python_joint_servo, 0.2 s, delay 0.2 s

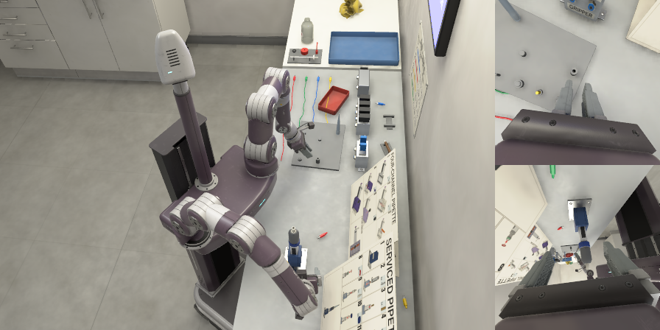R joints 0 42 27 72 -143 -77 29, 417 -55 226, -48 58 -66, -77 -64 -1, 94. L joints 109 17 64 97 108 28 4, 60 497 96, 36 31 -88, 66 -75 1, 22. Torso joints 779. Base. Camera 866 -647 1707, -47 44 -76, 76 64 -10
right.servo_j([-0.008, 0.735, 0.475, 1.258, -2.499, -1.348, 0.506])
right.gripper.move(0.094)
left.servo_j([1.902, 0.303, 1.121, 1.688, 1.891, 0.488, 0.072])
left.gripper.move(0.022)
torso.move(0.779)
base.move(0.000, 0.000, 0.000)

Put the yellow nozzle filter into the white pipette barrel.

left.servo_j([1.961, 0.394, 1.109, 1.550, 2.037, 0.437, 0.175])
